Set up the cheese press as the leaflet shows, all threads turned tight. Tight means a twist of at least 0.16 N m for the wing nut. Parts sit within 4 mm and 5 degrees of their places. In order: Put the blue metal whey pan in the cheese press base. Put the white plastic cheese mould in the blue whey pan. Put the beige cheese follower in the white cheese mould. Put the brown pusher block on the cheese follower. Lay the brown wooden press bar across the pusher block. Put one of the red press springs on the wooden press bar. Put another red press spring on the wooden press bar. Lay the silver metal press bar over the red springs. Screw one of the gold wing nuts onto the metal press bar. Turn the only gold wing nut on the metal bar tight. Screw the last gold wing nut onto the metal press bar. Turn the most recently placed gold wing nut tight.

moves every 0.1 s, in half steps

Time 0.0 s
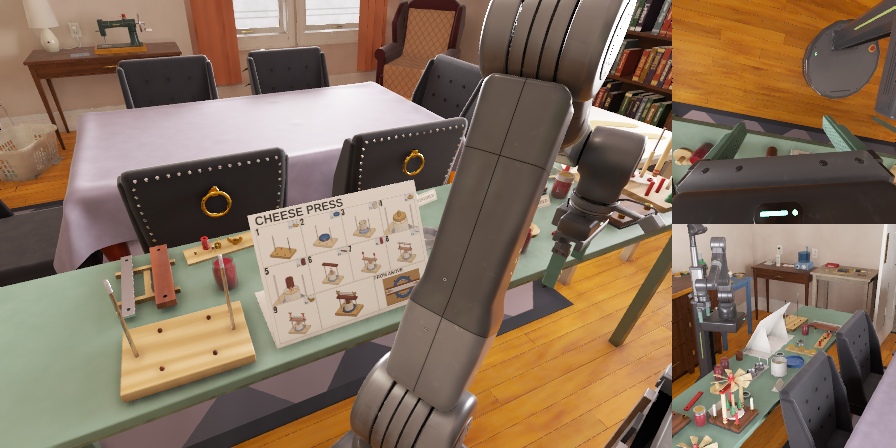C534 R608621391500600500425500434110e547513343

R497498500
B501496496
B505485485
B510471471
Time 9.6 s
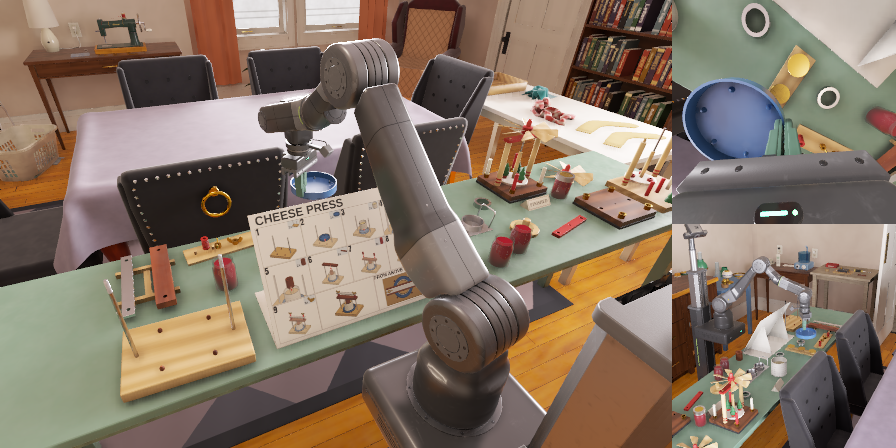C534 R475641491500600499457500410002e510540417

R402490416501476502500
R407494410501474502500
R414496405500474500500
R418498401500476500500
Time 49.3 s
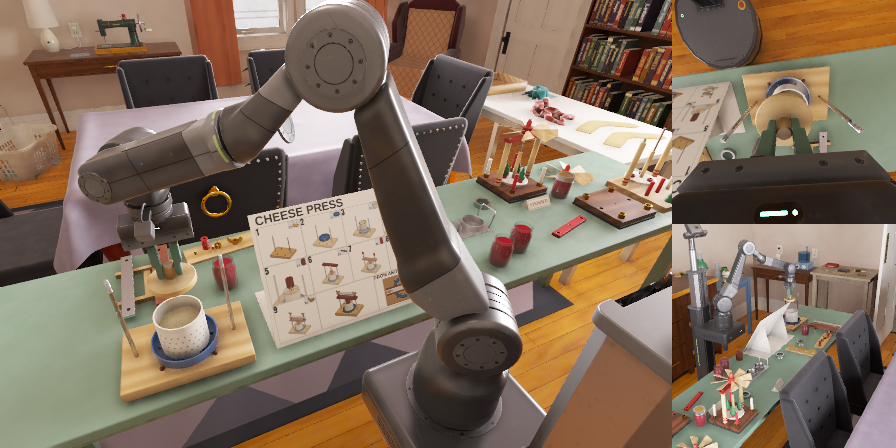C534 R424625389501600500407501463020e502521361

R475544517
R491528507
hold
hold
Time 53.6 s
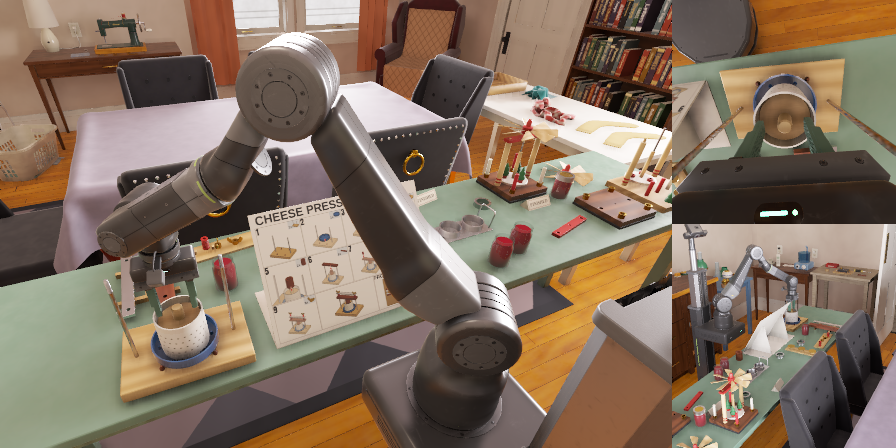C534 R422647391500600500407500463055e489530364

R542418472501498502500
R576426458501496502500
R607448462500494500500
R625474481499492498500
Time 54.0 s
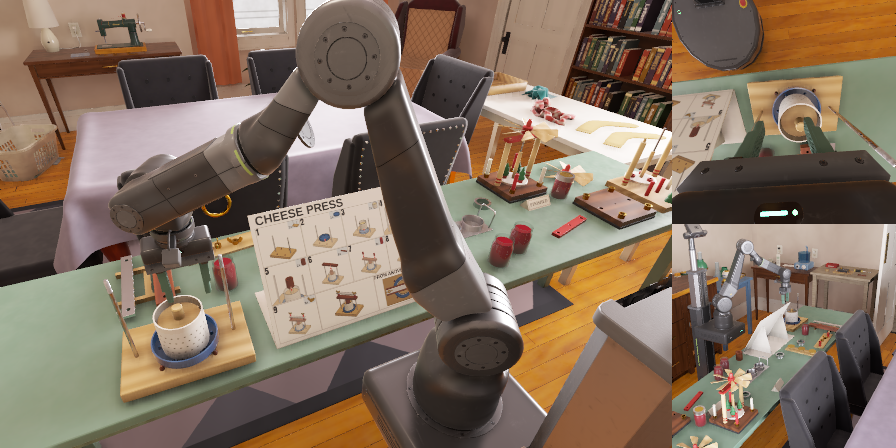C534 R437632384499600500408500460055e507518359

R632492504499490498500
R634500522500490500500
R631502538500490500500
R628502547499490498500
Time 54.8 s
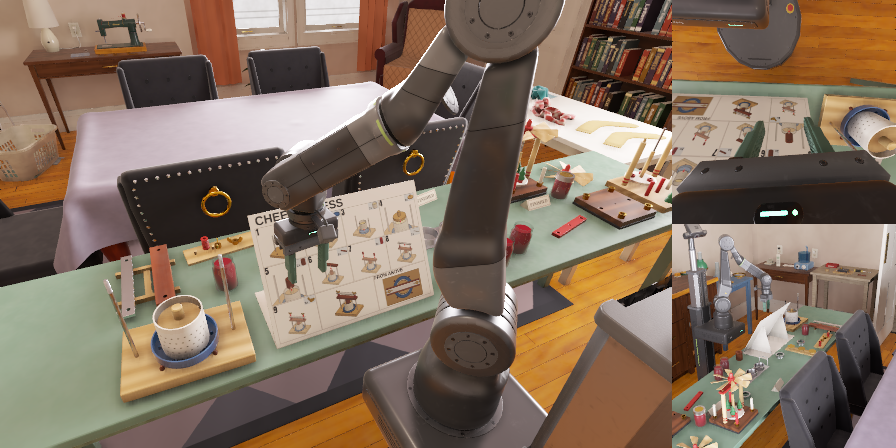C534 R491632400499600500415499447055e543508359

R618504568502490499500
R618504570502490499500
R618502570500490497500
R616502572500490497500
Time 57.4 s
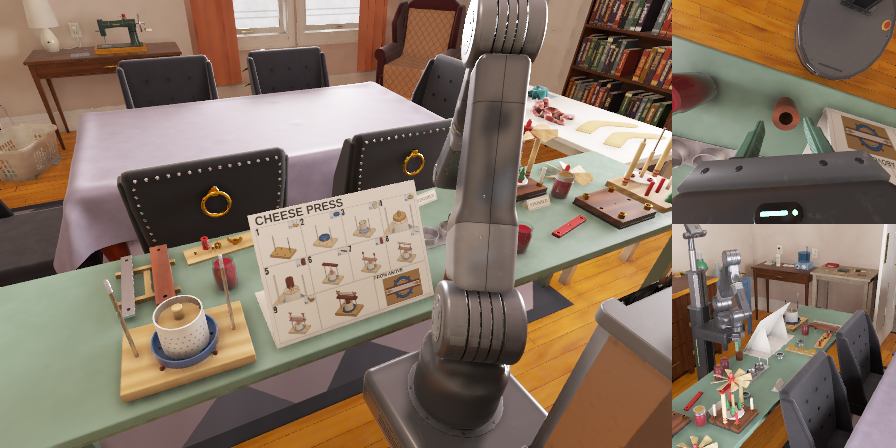C534 R582662450499600500431500427055e561523409

R498500497
hold
hold
R499498498
R497504500500498500510
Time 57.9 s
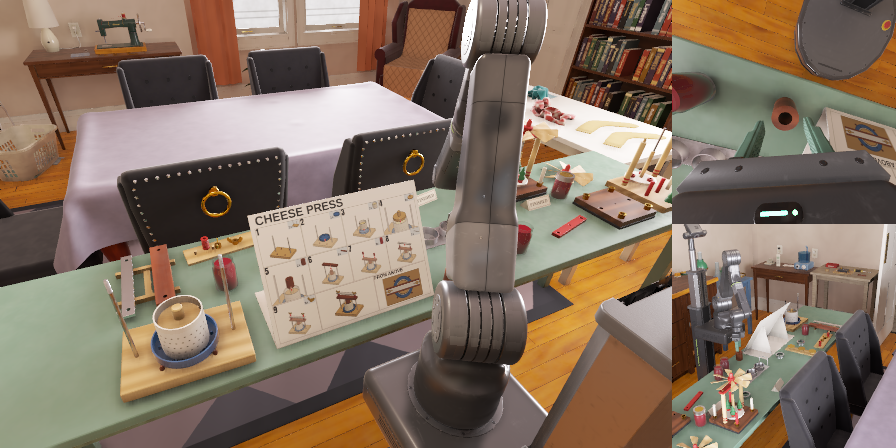C534 R582662450499600500431500427055e561523409

R494516499
R493532498499500498500
R496548498
R499550498
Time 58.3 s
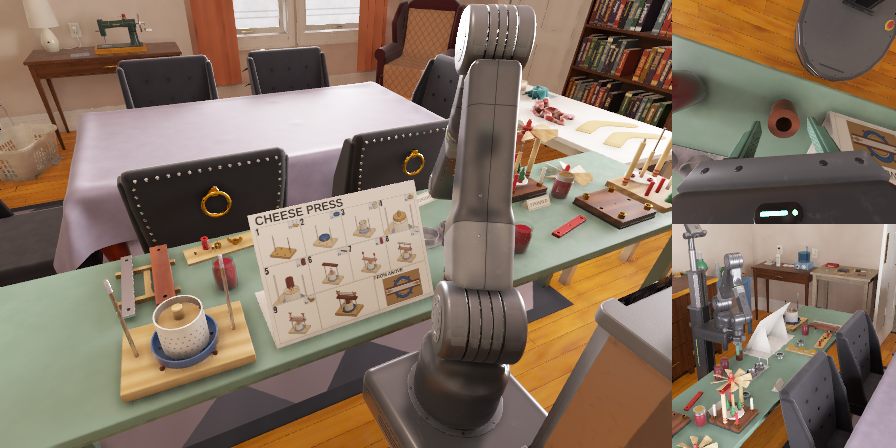C534 R581670450500600499432499427065e561527415

R500540497
R499522496
R499508496
R499500498
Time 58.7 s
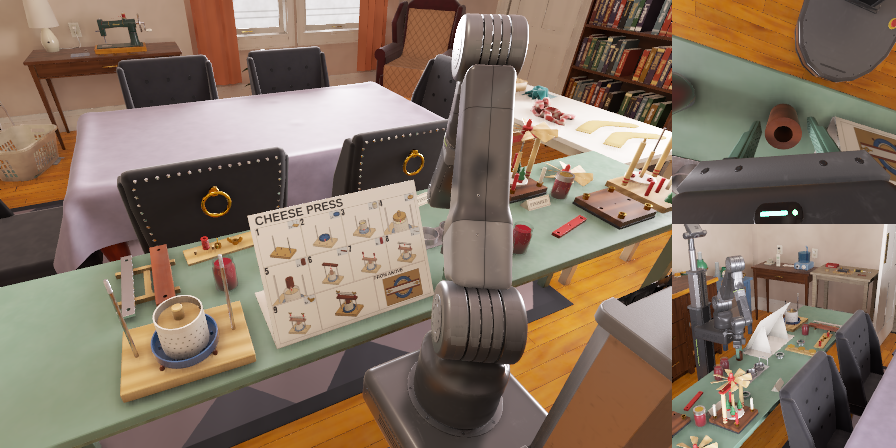C534 R581675450500600499432499427065e561531420

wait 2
R499498498500500500460
R500498497500500500460
R500498497503500500460
hold
R499498498500500500500
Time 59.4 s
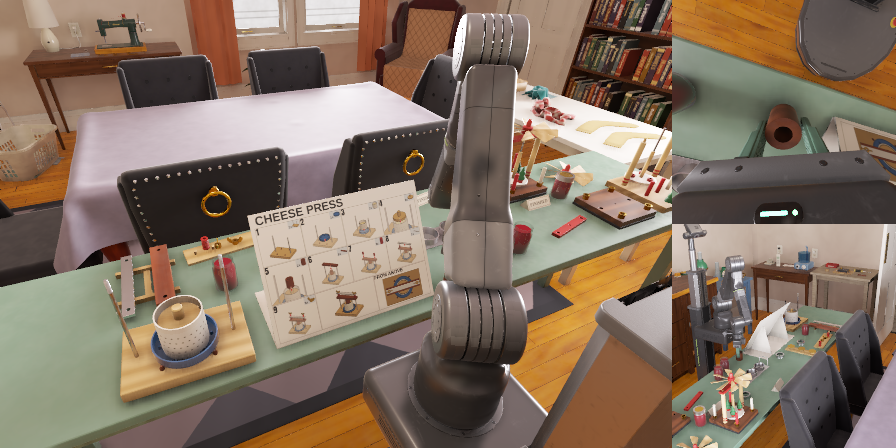C534 R581675450500600500432500427043e562530420

R500500500500500500460
R499500498500500500490
R499500498500500500490
R499492498500500500490
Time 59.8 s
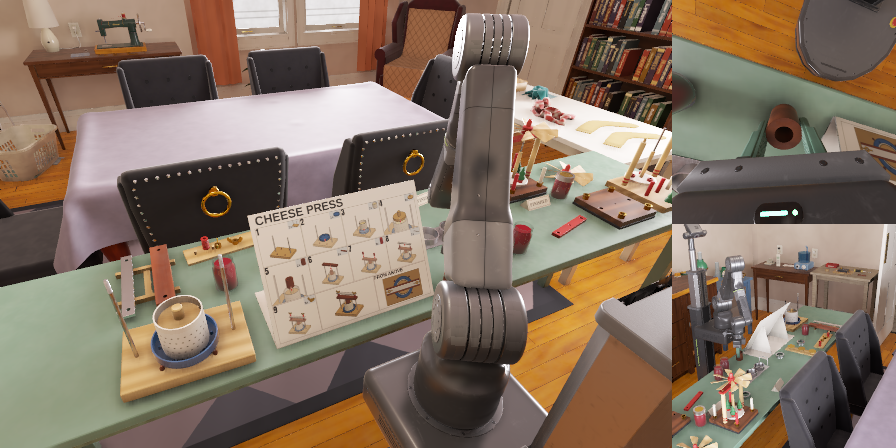C534 R581675450500600500432500427043e562530420

R499480498
R499458498
R499436498
R500412497
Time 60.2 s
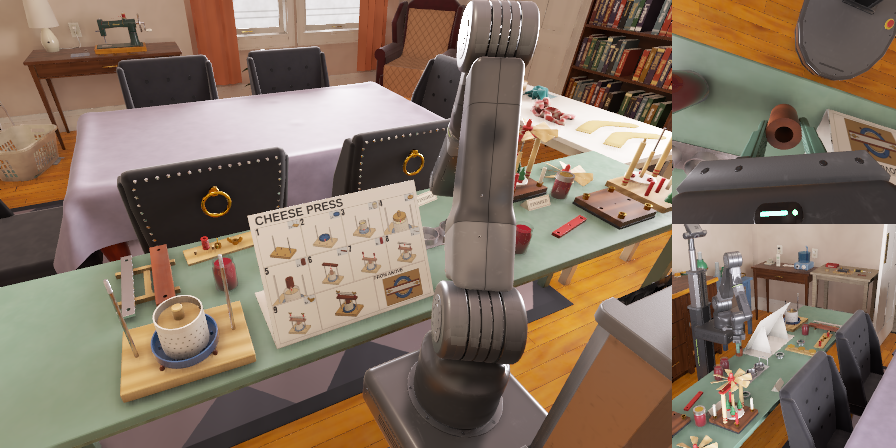C534 R581664450500600500432500427043e561525413

R500390497
R490384480
R472392451
R448414426
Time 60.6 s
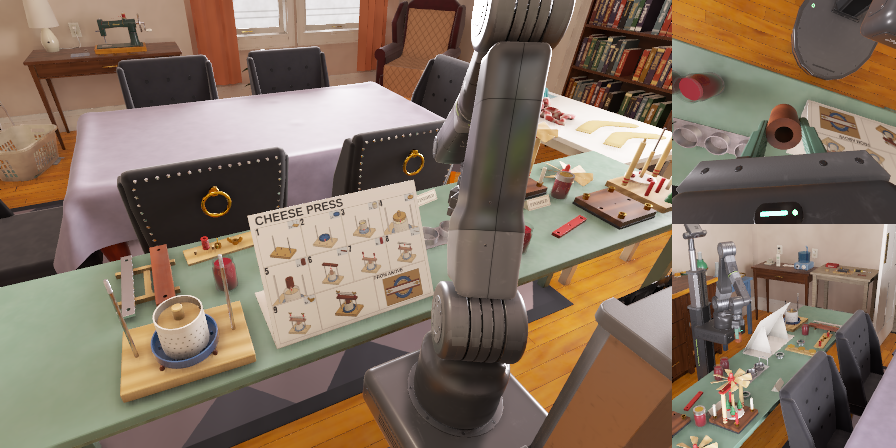C534 R577641444500600500432500427043e558513390

R424436415
R405456417498502501500
R394466423
R388474428498502501500
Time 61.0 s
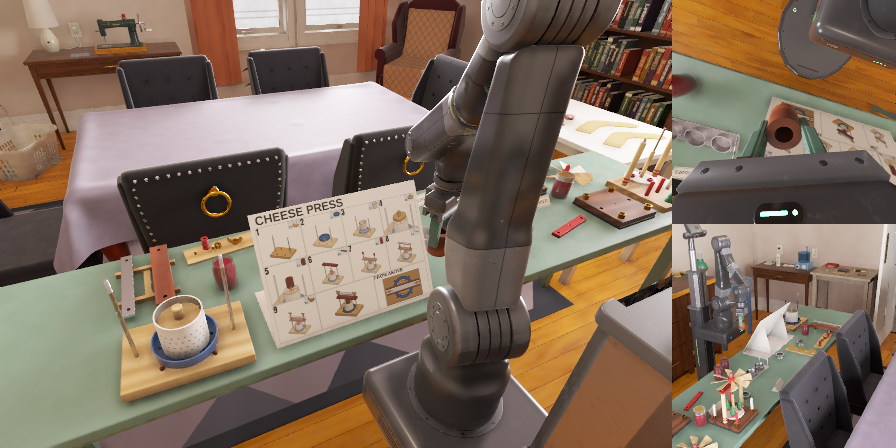C534 R557631426500600500431500428043e553508364

R385478430498502501500
R381482435498502501500
R379484439498502501500
R376486442
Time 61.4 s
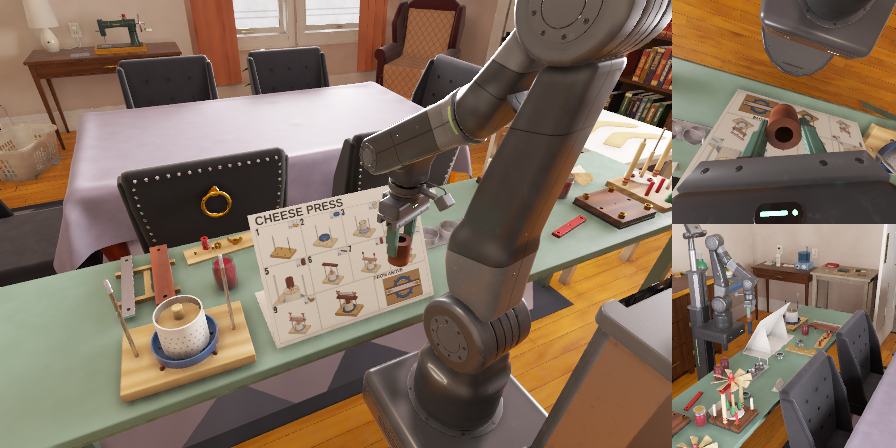C534 R532627413501600500430501429043e557507350

R374486446500502503500
R372486450
R371486451497502502500
R370486454497504502500
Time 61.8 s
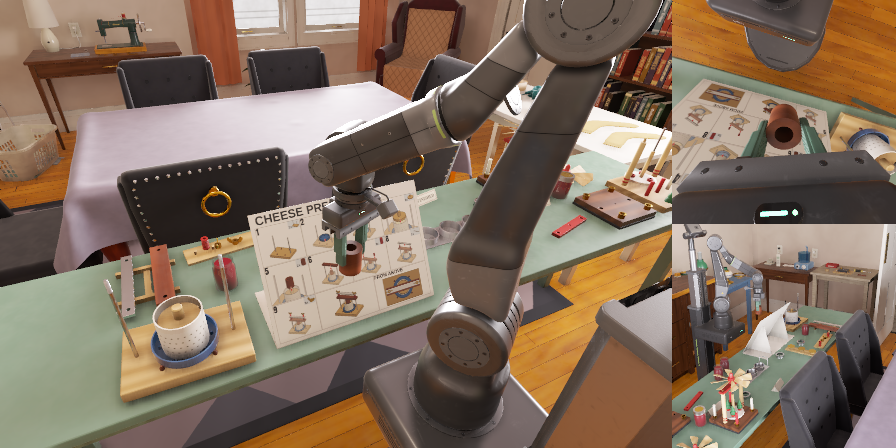C534 R506624402501600500429501430043e558507351

R370486457
R370486459
R367486462498502501500
R365488466
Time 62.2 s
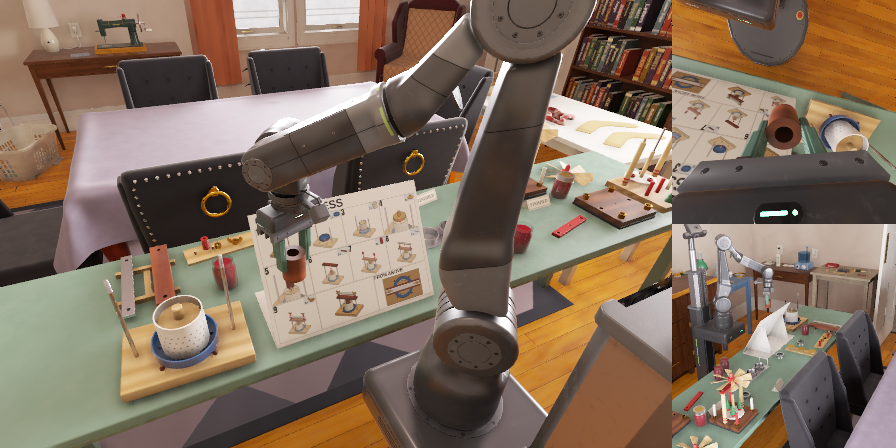C534 R478621393501600500427500431043e545508356

R366488468500502500500
R365488473500502503500
R364486479500502503500
R365488486
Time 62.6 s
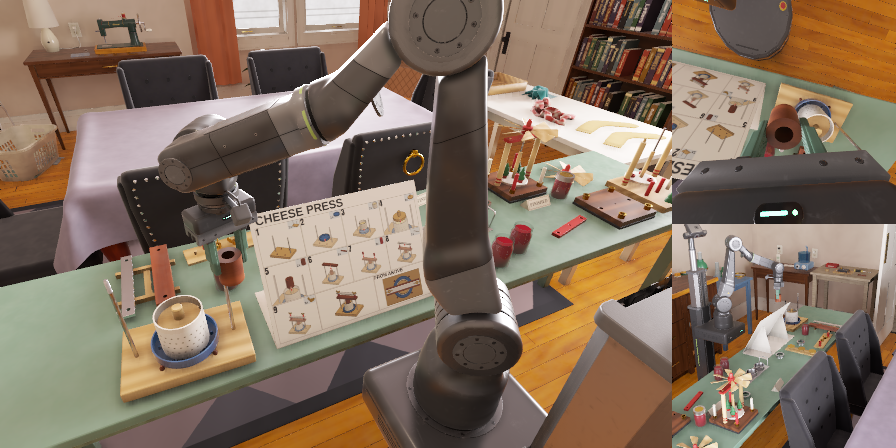C534 R450618388500600500426500432043e526511359

R365490493500502500500
R378494503
R400502515
R431510518500500503500
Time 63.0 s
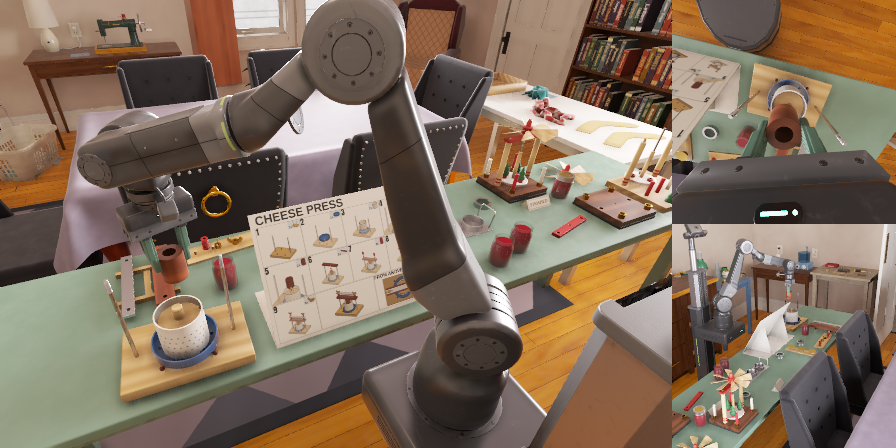C534 R425617389501600500426501433043e506519361

R459518516
R485516509
R495508504
hold
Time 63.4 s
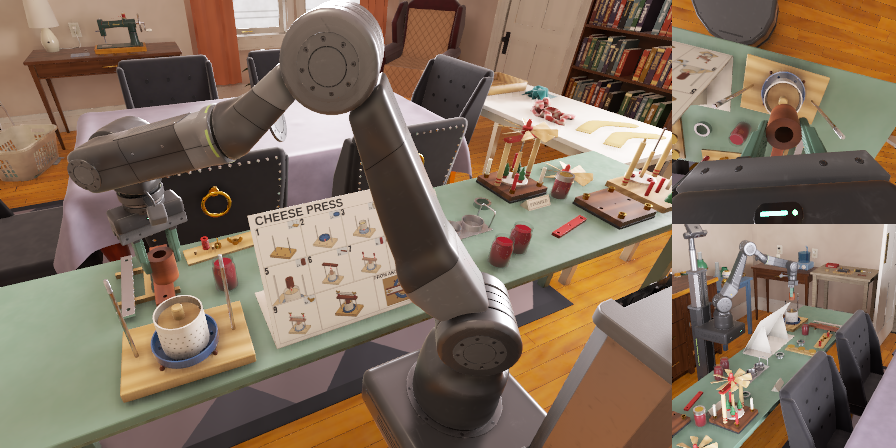C534 R421620391500600500426500433043e501522362

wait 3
R504498499
R506498501
R506498501
hold
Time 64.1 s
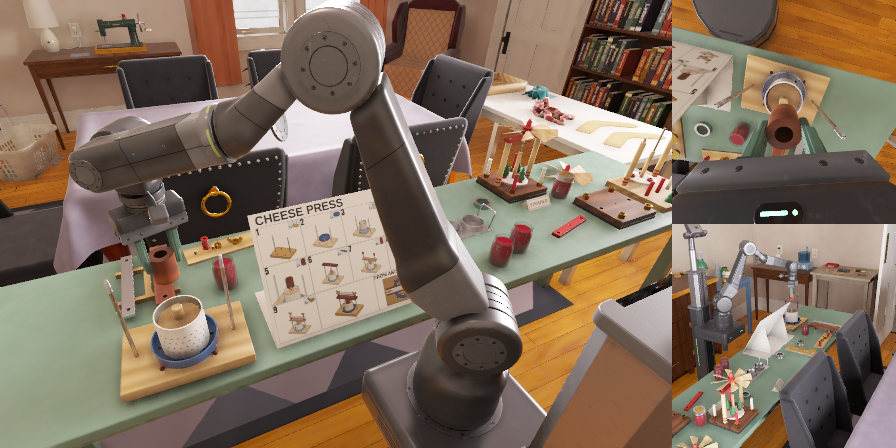C534 R422620391500600500426500433043e501522362

hold
R503498500
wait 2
R503512500
R503528500
R503552500
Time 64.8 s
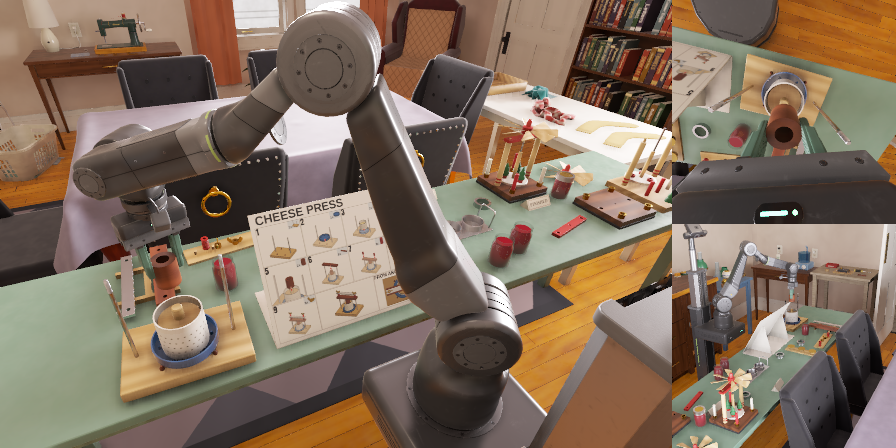C534 R422624391500600500426500433043e500523362

R502566499
R502568499
R503558500
R503542500
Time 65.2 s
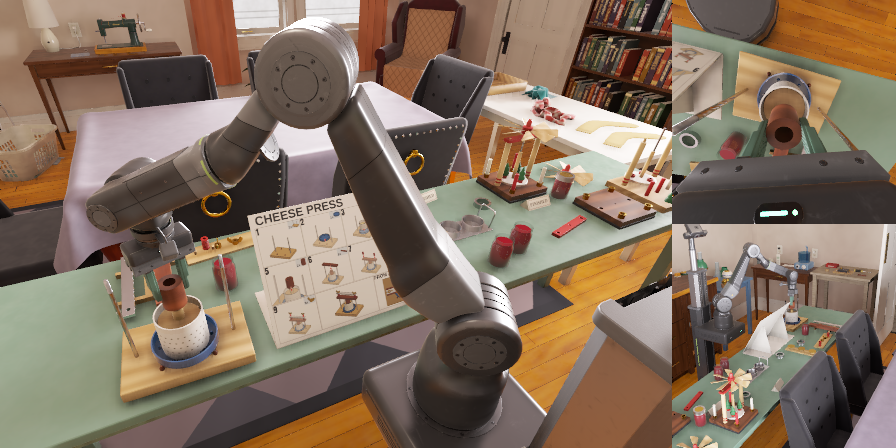C534 R422638391500600500426500433043e494527363

R503528500
R503526500
R502532499
R502530499
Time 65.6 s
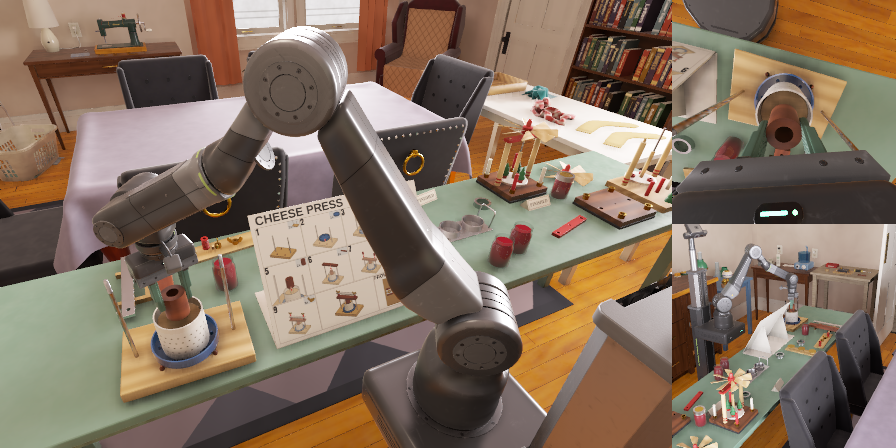C534 R422645391500600500426500433043e490529364

R502524499
R503512500
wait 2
R502498499500500500519
hold
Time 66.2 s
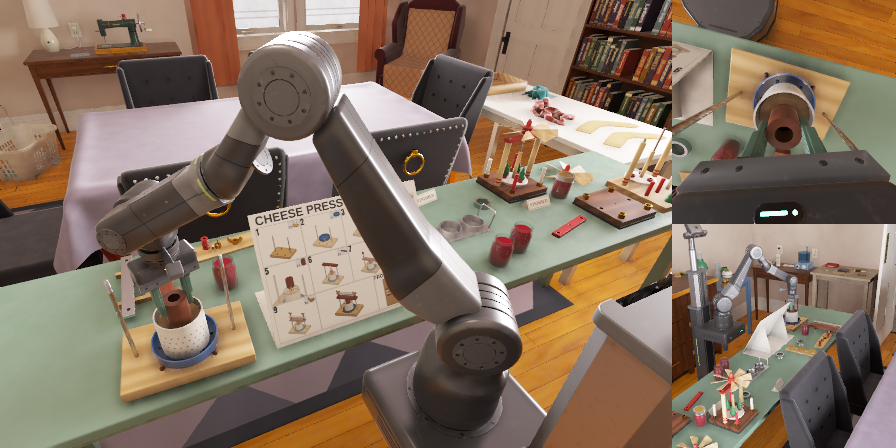C534 R422648391500600500426500433043e489530364

hold
R503498500
hold
hold
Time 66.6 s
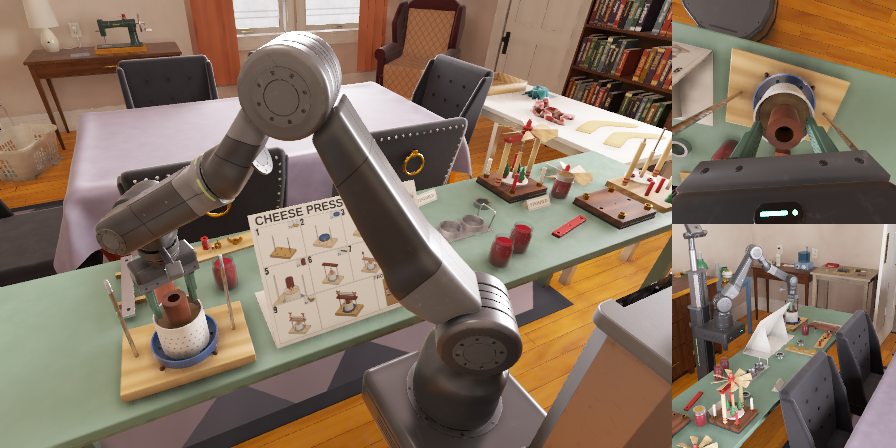C534 R422648391500600500426500433062e489530364

R502496499
R502486499
R503472500
R503454500
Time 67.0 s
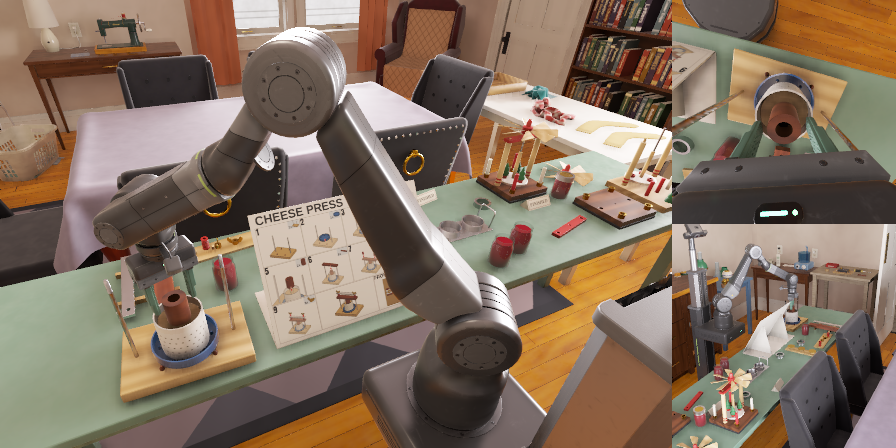C534 R422644391500600500426500433062e490529364

R503442500
R502448499
R502464499
R502480499
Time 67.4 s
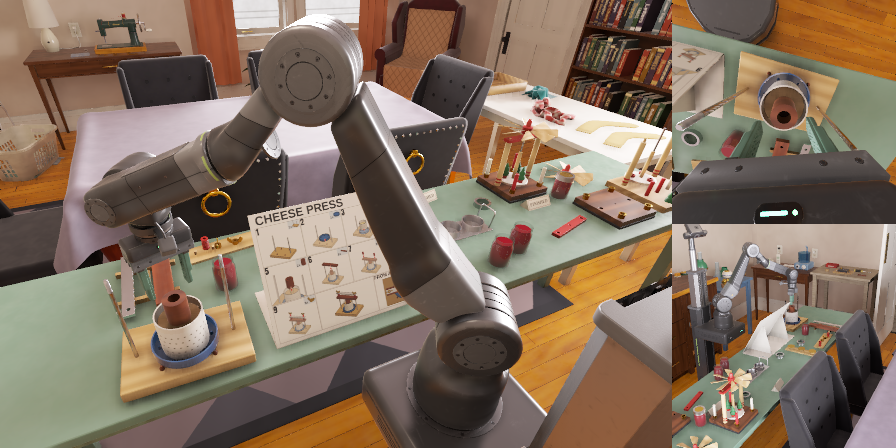C534 R422634391500600500426500433062e495526363

hold
hold
hold
B504501500
B516505500
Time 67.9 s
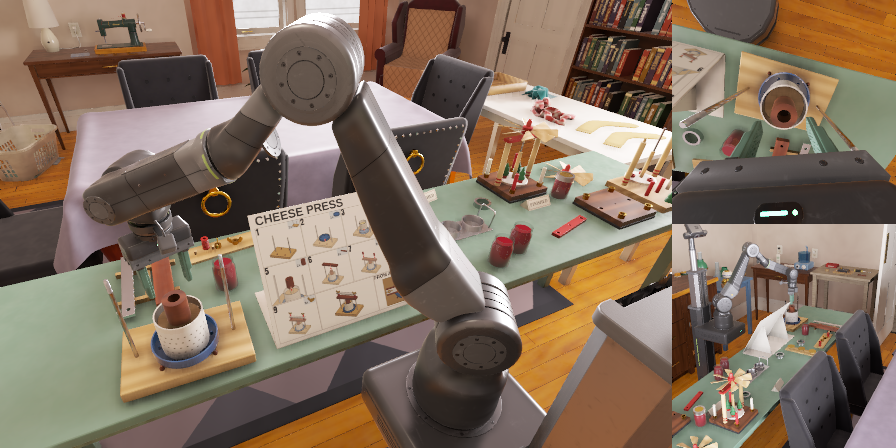C534 R422634391500600500426500433062e495526363

B531509501
B543513501
B549515501
B547514501
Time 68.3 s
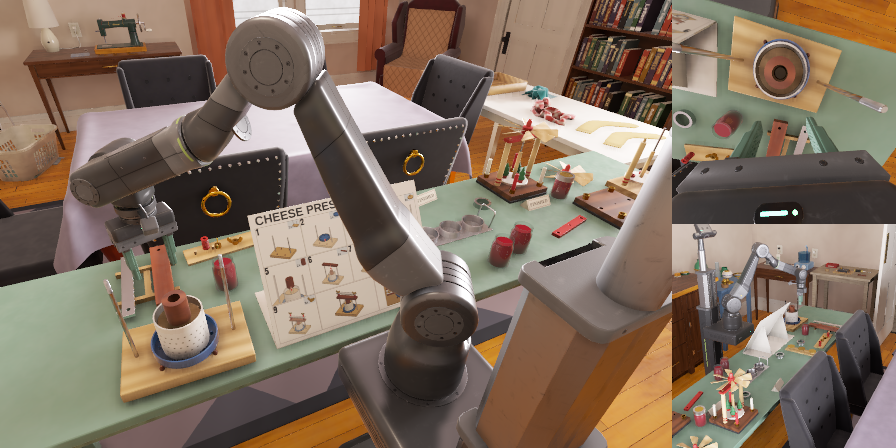C534 R408634406500600500426500433062e483526376

R503498500 B537511501
B521506500
hold
hold
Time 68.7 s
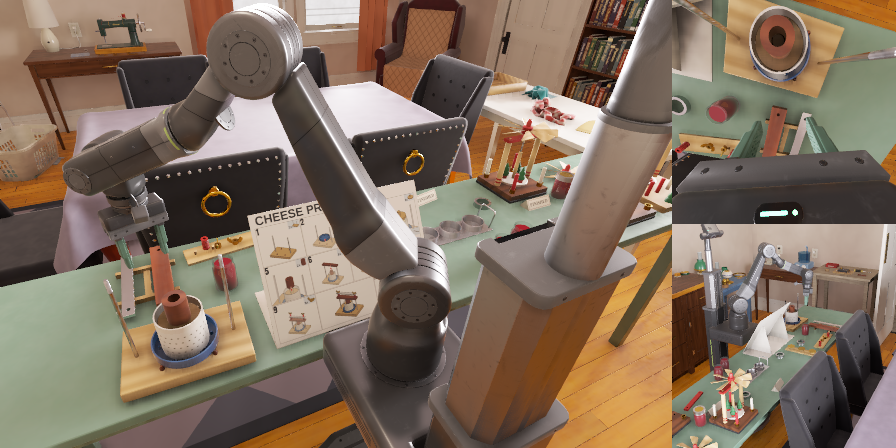C534 R403634412500600500426500433062e476525384

hold
hold
hold
hold
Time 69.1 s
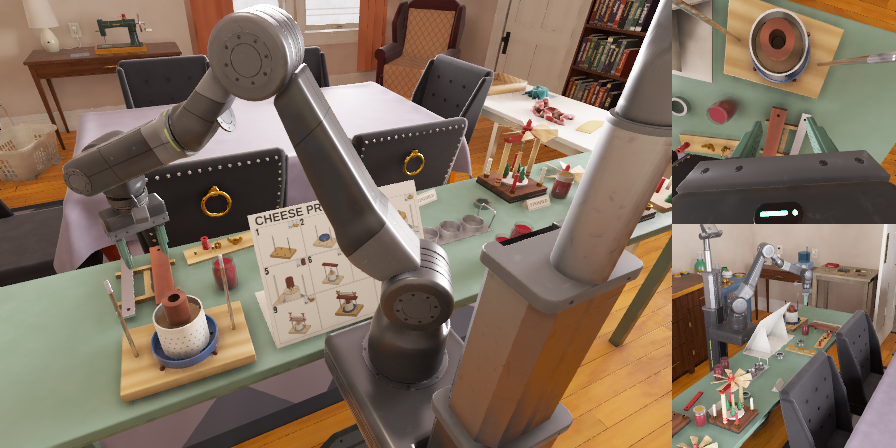C534 R403634412500600500426500433062e476526384

hold
R497502510
R493508523500502500500
R485518542500506500500
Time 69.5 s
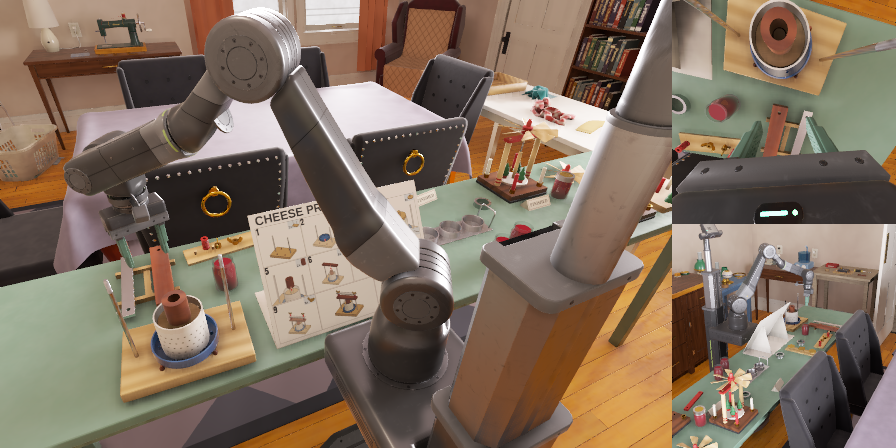C534 R402635415500600500425500434062e475527385

R477524558500512500500
R470536579500518500500
R466544593501522502500
R462552598501526502500
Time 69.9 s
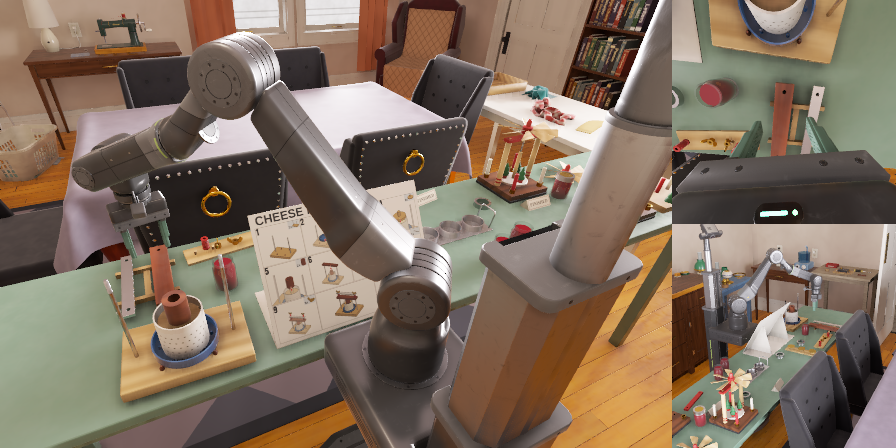C534 R395644433500600500417500445062e466535394

R463558592501526502500
R472566575500520500500
R481568553500514500500
R491564527
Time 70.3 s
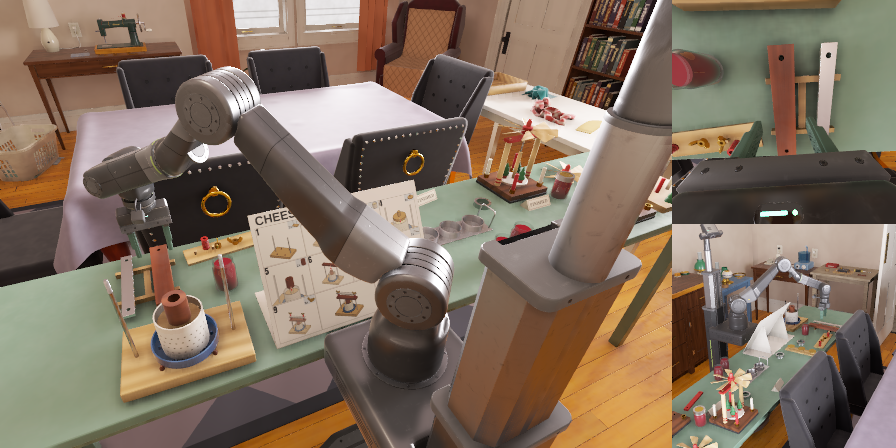C534 R388658448501600499410500457062e456549405

R499558508
R503544498501500502500
R502530496
R502514499
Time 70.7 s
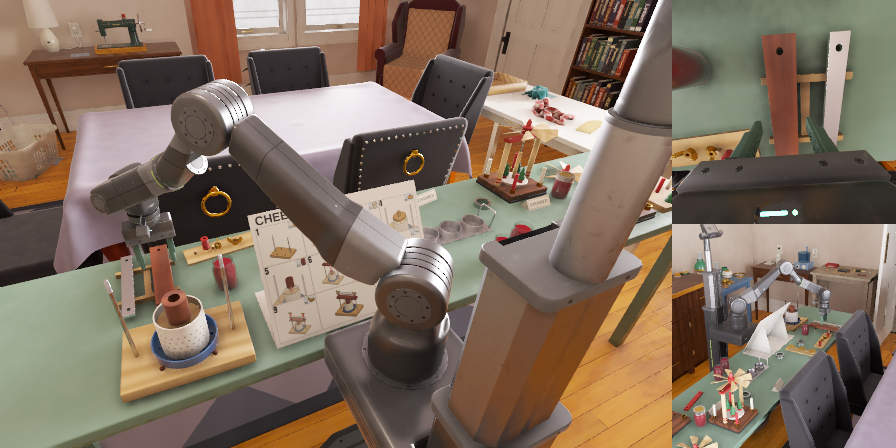C534 R388667448500600500410500457062e452555406

hold
hold
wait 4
R502498496
hold
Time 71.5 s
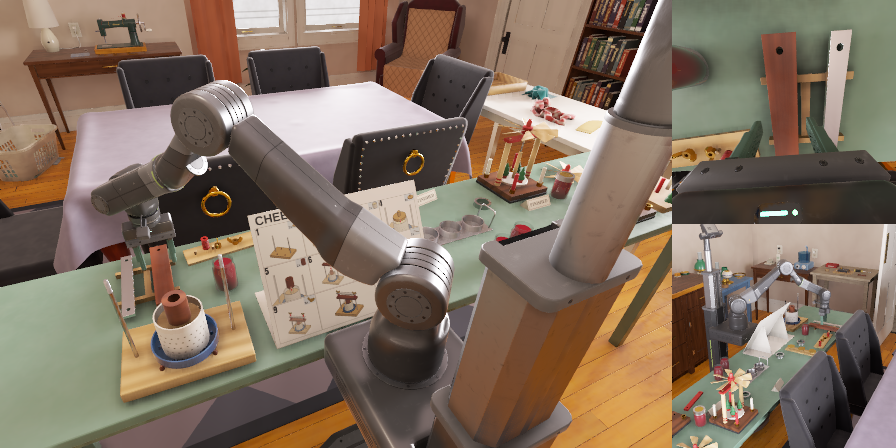C534 R388667448500600500410500457062e452555406

hold
R503496500
hold
R501502502
